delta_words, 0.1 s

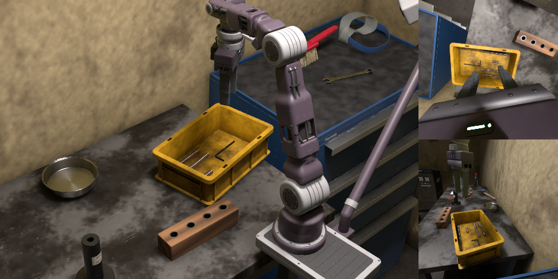R 64 964 1476, 0 100 -1, -30 0 -95, 50. Camera 2137, 1 60 80, 100 -2 0

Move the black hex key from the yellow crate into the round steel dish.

R down 35 away 29 ccw 11 close 13
